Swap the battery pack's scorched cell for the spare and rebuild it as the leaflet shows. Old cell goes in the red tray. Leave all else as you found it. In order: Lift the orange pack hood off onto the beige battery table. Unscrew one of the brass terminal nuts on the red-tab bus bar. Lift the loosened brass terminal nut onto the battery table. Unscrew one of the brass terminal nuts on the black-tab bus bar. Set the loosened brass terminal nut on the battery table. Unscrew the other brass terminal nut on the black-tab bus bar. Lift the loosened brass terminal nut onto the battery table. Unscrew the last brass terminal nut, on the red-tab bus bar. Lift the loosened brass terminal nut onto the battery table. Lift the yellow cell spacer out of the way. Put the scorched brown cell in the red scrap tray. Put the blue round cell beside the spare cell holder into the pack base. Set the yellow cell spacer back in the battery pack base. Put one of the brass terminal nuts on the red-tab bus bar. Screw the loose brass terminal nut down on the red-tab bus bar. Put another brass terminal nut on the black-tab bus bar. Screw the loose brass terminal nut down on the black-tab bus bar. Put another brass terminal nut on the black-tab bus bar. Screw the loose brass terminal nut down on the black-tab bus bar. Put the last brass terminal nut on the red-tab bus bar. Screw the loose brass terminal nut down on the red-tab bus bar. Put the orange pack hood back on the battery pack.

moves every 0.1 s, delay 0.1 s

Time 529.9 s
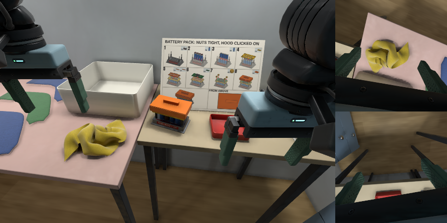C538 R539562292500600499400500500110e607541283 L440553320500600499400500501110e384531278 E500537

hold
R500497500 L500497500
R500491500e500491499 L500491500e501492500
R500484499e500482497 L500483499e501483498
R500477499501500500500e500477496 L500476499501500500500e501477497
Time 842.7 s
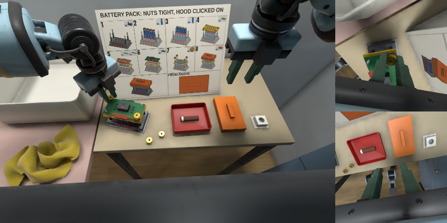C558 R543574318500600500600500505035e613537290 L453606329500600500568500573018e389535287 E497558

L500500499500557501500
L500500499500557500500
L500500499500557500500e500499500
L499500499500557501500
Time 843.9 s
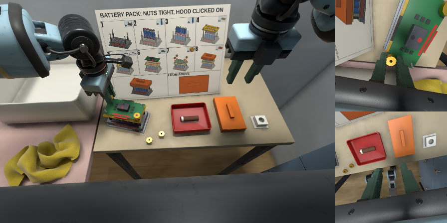C558 R543574318500600500600500505035e613537290 L453606329501600500480500402018e389537287 E497558

L498500500500557501500
L498500501501557501500
L498500501501557501500
L499500501500557501500e500498500
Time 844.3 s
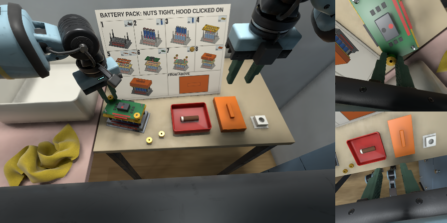C558 R543574318500600500600500505035e613537290 L453606329501600500413501451018e389537287 E497558

L499500501500557501500
L499500501501557501500
L499499501501557501500
L499499501501553501500e500498500
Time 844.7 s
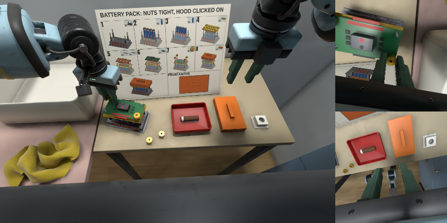C558 R543573318500600500600500505035e613537290 L453606329501600500406501534018e389537287 E497558

L500499501500533501500
L500499501500512500500
hold
hold
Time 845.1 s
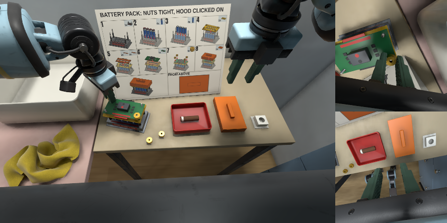C558 R543573318500600500600500505035e613536290 L453606329500600499427501569018e389537287 E497558

L500499501500475500515
L500499501500451500511
L500500500500443500500e499497499
L500501499500443500500
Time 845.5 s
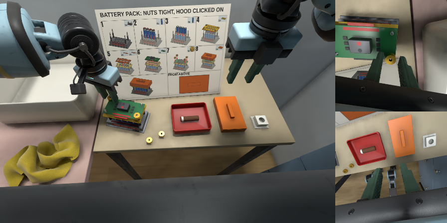C558 R543573318500600500600500505035e613536290 L453606329500600500404500529029e389537287 E497558

L501500500500443500500
L500501500500442499500
L500500500501442499500e500499500
L500500500500443500500
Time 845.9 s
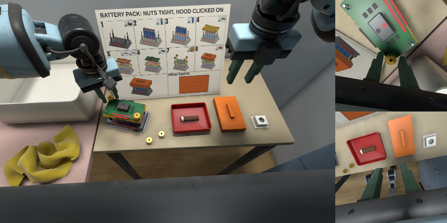C558 R543574318500600500600500505035e613537290 L453606329500600500416500445029e389537287 E497558

L500500500500443500500
L500500500500443499500e499497499
L500500500500443499500
L500500500500442500500
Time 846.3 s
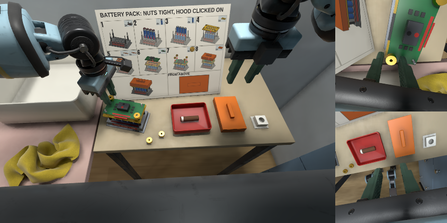C558 R543574318500600500600500505035e613537290 L453606329500600500486500401029e389536287 E497558

L500501500500443500500
L500500500500443500500e500497500
L500500500500443500500
L500499500500443499500
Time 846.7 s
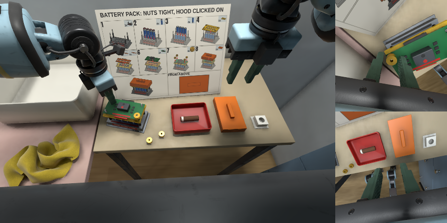C558 R543574318500600500600500505035e613536290 L453606329500600500567500426029e389536287 E497558

L500499500500443499500
L500500500500442500500e502497501
L500501500500442500500
L500500500500443500500
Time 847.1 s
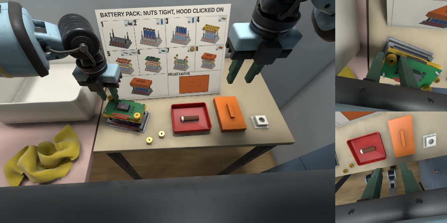C558 R543573318500600500600500505035e613537290 L453606329500600500600500503029e389535287 E497558

L500500499500443500500e500498500
L500500500500443500500
L500500500500443499500
L500500500500442499500e499498499
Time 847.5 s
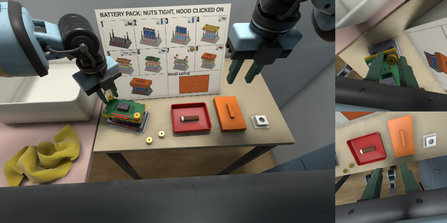C558 R543573318500600500600500505035e613537290 L453606329500600500563500577029e389535287 E497558

L500500500500442500500
L500500500500447500484
L500500500500468500500
L500500500500494500500
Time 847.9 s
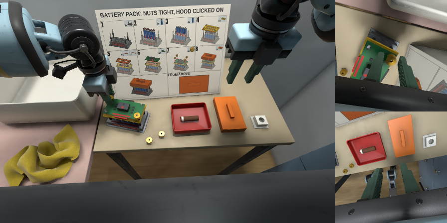C558 R543574318500600500600500505035e613537290 L453606329500600500489500599021e389535287 E497558

L500500500500524500500
L500500500500547500500e500499500
L500500500500556500493
L500500500500557500504
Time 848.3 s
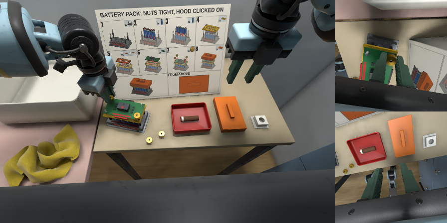C558 R543574318500600500600500505035e613537290 L453606329500600500532500595018e389534287 E497558

L500500500500557501500
L500500500500557501500e500500500
L500500499500557501500
L500500499500557501500
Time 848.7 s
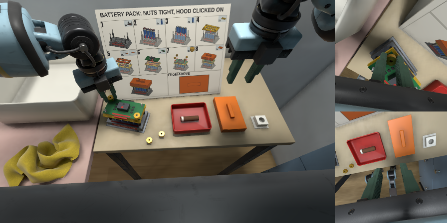C558 R543573318500600500600500505035e613537290 L453606329500600500593500537018e389535287 E497558

L500500499500557500500e500499500
L500500499500557500500
L499500499500557501500
L499500499500557501500
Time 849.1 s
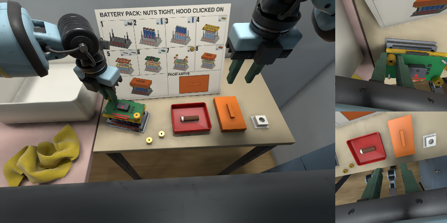C558 R543573318500600500600500505035e613536290 L453606329501600500589500454018e389535287 E497558

L499500499500557501500e500500500
L499500499500557501500
L499500500500557501500
L499500500500557501500e500500500
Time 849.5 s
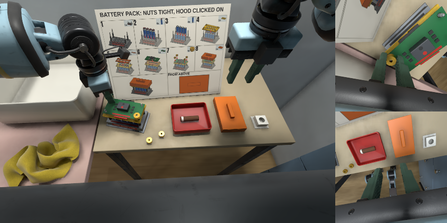C558 R543573318500600500600500505035e613536290 L453606329501600500523500403018e389536287 E497558

L499500500500557501500
L499500500500557501500
L499500500500557501500e499498499
L499500500500557501500
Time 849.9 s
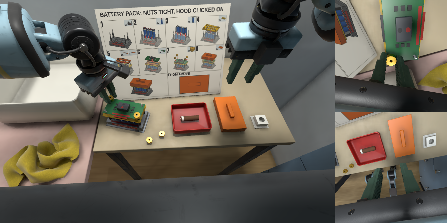C558 R543573318500600500600500505035e613536290 L453606329500600500442500419018e389537287 E497558

L499500501500557501500
L499500501500557500500
L499500501500557500500e500498500
L499500501500557501500
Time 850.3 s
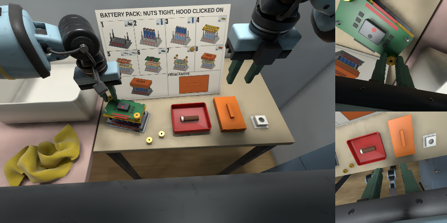C558 R543574318500600500600500505035e613537290 L453606329500600499400500491018e389537287 E497558

L499500501501557501500
L500499501501553500500
L500499501500533500500
L500499501500512500500
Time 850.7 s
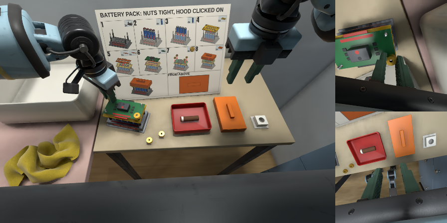C558 R543574318500600500600500505035e613537290 L453606329500600500424500565018e389537287 E497558

hold
hold
L500499501500476500514e500497500
L500499501500452500511
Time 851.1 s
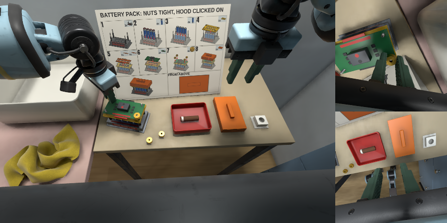C558 R543574318500600500600500505035e613537290 L453606329500600500424501565018e389538287 E497558

L500500500500443500500
L500501499500442500500e500499500
L500501499500442500500
L501500500500443499500
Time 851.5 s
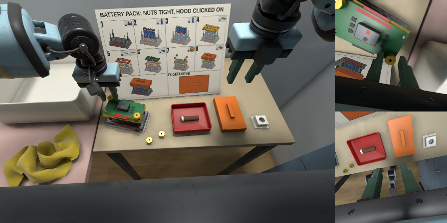C558 R543573318500600500600500505035e613536290 L453606329500600500401500486029e389537287 E497558

L501500500500443499500e499497499
L500500500500443500500
L500500500500443500500
L500500500500443500500
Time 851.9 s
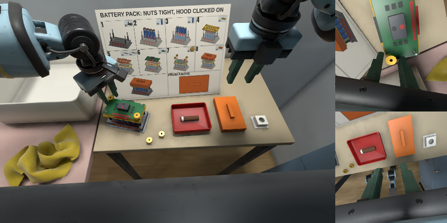C558 R543574318500600500600500505035e613536290 L453606329500600500446500416029e389536287 E497558

L500500500500442500500e500498500
L500500500500442500500
L500500500500443499500
L500500500501443499500e499498499
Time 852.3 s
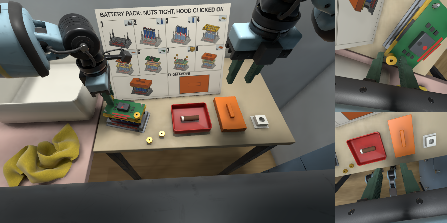C558 R543573318500600500600500505035e613537290 L453606329500600500530500404029e389536287 E497558

L500500500500443500500
L500500500500443500500
L500500500500442500500
L500500500500442500500e500497500
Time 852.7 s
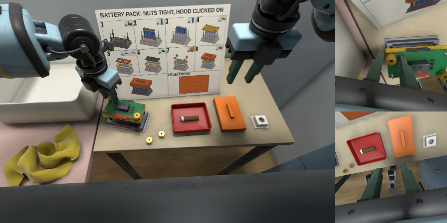C558 R543574318500600500600500505035e613537290 L453606329500600500592500460029e389536287 E497558

L500500500500443499500
L500500500500443499500
L500500500500443500500e502498501
L500500500500442500500
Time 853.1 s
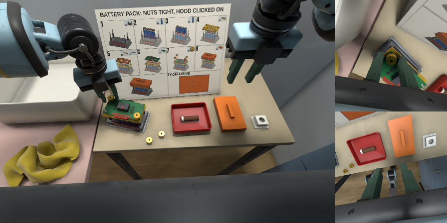C558 R543573318500600500600500505035e613536290 L453606329500600500590500544029e389535287 E497558

L500500500500443500500
L500501499500443499500e500498500
L500500500500443499500
L500499500500447500484
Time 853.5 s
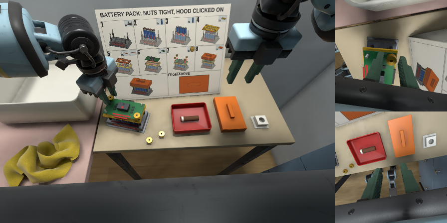C558 R543573318500600500600500505035e613536290 L453606329500600500525500597029e389534287 E497558

L500499501500468500500
L500500500500494500500
L500500500500524500500
L500500500500546500500e499499499
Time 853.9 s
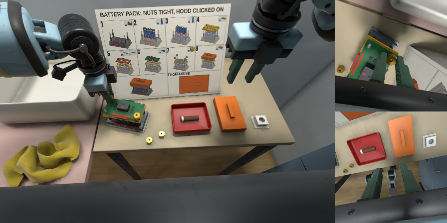C558 R543573318500600500600500505035e613536290 L453606329500600500493500600018e389534287 E497558

L500500500500555500493
L500500500500557501504
L500500500500557501500
L500500500500557501500e500498500
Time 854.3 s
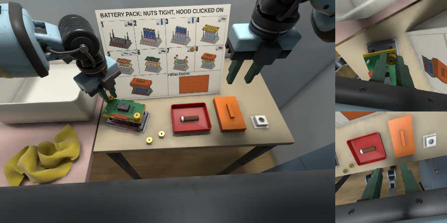C558 R543574318500600500600500505035e613537290 L453606329500600500568500573018e389535287 E497558

L500500500500557500500
L500500500500558501500
L500500500500557501500
L500500500500557501500
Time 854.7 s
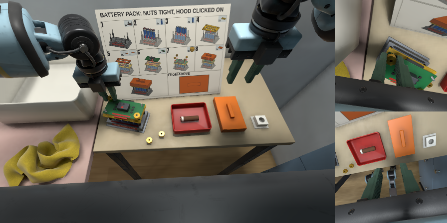C558 R543573318500600500600500505035e613537290 L453606329500600500600500495018e389535287 E497558

L500500500500557500500e500499500
L499500500500557500500
L499500500500557501500
L499500500500557501500
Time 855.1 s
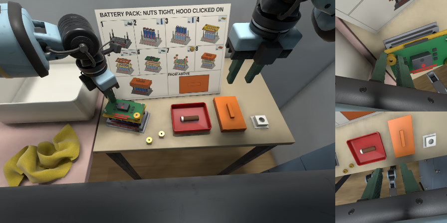C558 R543573318500600500600500505035e613536290 L453606329500600500562500421018e389536287 E497558

L499500500500557501500e499498499
L499500500500557500500
L499500500500557501500
L499500500500557501500
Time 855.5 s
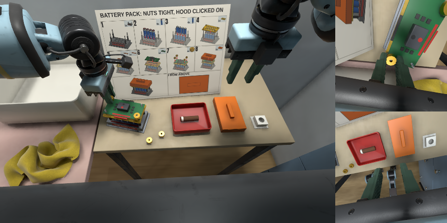C558 R543574318500600500600500505035e613537290 L453606329500600500481500402018e389536287 E497558

L499500500500557500500e500498500
L499500500500557500500
L499500501500557501500
L499500501501557501500
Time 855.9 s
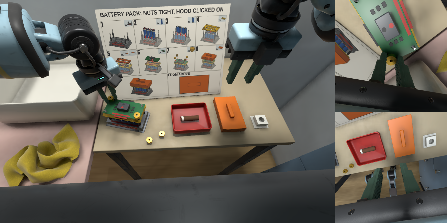C558 R543574318500600500600500505035e613537290 L453606329501600499413500451018e389536287 E497558

L499500501501557500500
L499500501500557501500e500498500
L500500501500557501500
L500500501500553501500
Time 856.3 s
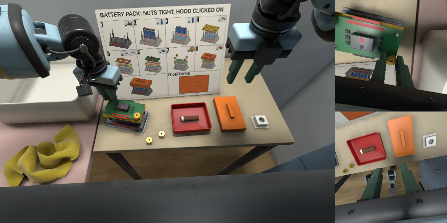C558 R543573318500600500600500505035e613536290 L453606329500600500406500534018e389537287 E497558

L500500501501534500500
hold
hold
L500500501500500500500
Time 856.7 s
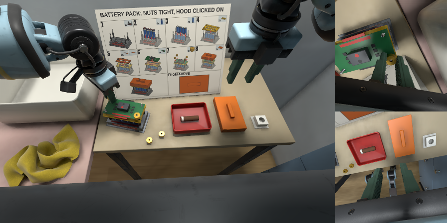C558 R543573318500600500600500505035e613536290 L453606329500600500427500568018e389537287 E497558

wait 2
L500499500500476500514e502496501
L500500500500452500511
L500500500500443500500
L500501500500443500500
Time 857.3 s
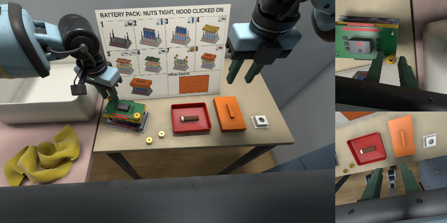C558 R543574318500600500600500505035e613537290 L453606329500600500404500529029e389537287 E497558

L500500500500443499500e500498500
L500500500500442499500
L500500500500442500500
L500500500500443500500
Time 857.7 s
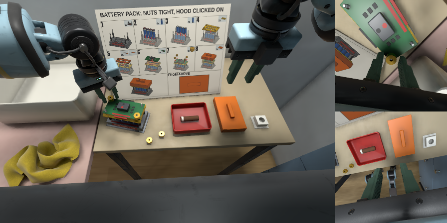C558 R543573318500600500600500505035e613537290 L453606329500600500416500445029e389536287 E497558

L500500500500443500500e499497499
L500500500500443499500
L500500500500443499500
L500501499500443500500e500499500
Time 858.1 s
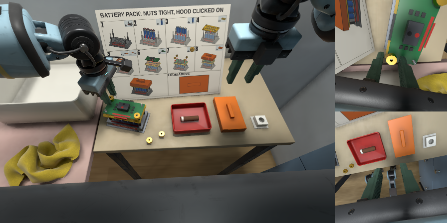C558 R543574318500600500600500505035e613537290 L453606329500600500487500401029e389536287 E497558

L500500500500443500500
L500500500500442500500
L500500500500442500500e500498500
L500500500500443500500
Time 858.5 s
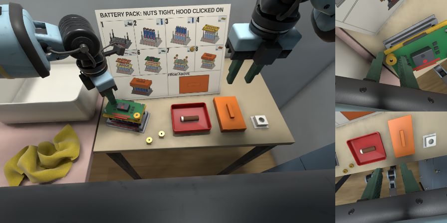C558 R543574318500600500600500505035e613537290 L453606329500600500567500426029e389536287 E497558

L500499500500443499500
L500500500500443499500e499498499
L500500500500443500500
L500500500500443500500
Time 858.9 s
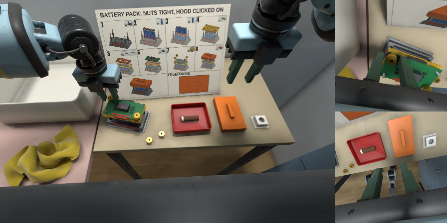C558 R543574318500600500600500505035e613537290 L453606329500600500600500502029e389536287 E497558

L500500500500442500500
L500500500500442500500e500498500
L500500500500443500500
L501500500500443500500
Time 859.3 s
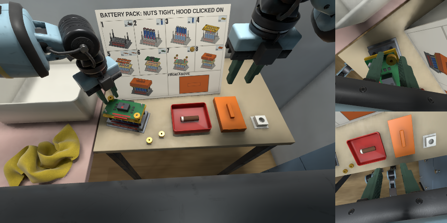C558 R543574318500600500600500505035e613537290 L453606329500600500563500578029e389535287 E497558

L500500500500443499500e502497501
L500500500500447499481
L500500500500467500500
L500500500500488500500
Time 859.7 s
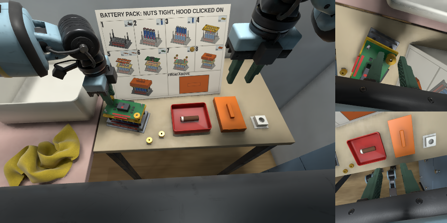C558 R543574318500600500600500505035e613537290 L453606329500600500489500599021e389534287 E497558

L500500500
hold
hold
L500500500500522500500
L500500500500545500500
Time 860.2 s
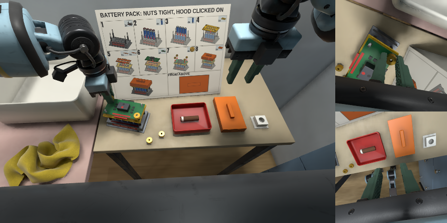C558 R543574318500600500600500505035e613537290 L453606329500600500484500599018e389535287 E497558

L500500500500553501500e500500500
L500500500500553501500
L500500500500553500500
L500500500500553500500e500500500
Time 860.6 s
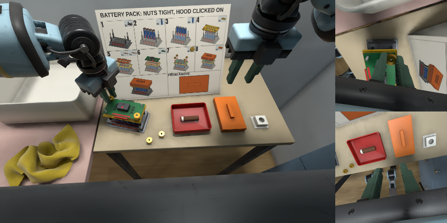C558 R543574318500600500600500505035e613537290 L453606329500600500554500584018e389535287 E497558

L500500500500553500500
L500500500500553500500
L500500500500553501500
L500500500500553501500e500498500
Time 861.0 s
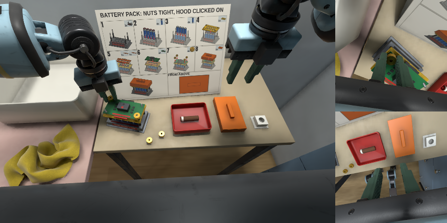C558 R543574318500600500600500505035e613537290 L453606329500600500598500520018e389536287 E497558

L500500500500553500500
L500500500500554500500
L499500500500554500500
L499500500500553500500e500499500
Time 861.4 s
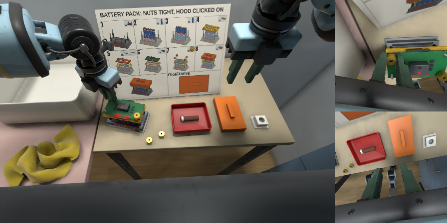C558 R543573318500600500600500505035e613537290 L453606329500600500582500443018e389536287 E497558

L499500500501553501500
L499500500501551501500
L499500500500539500500
L500500500500492500500
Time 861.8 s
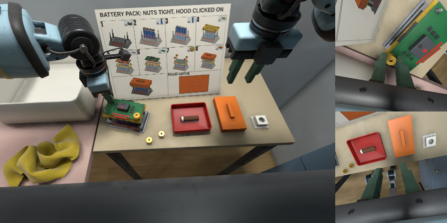C558 R543573318500600500600500505035e613536290 L453606329500600500518500402018e389536287 E497558

hold
hold
hold
hold
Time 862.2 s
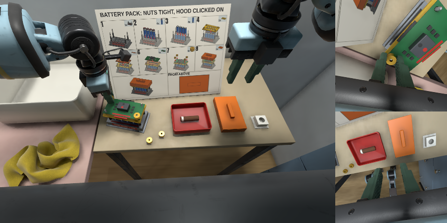C558 R543573318500600500600500505035e613536290 L453606329500600500525500403018e389537287 E497558

L500500500500499500515
L500500500500499500503
L500500500500500500510
hold
hold
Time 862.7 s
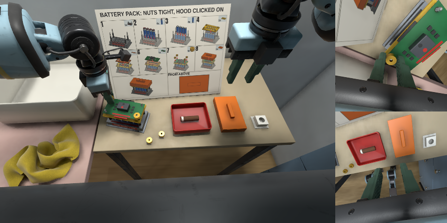C558 R543573318500600500600500505035e613536290 L453606329500600500525500403027e389537287 E497558

hold
L500499500
L500494500500499500500
L503489498500497500500
L512487489500487500504
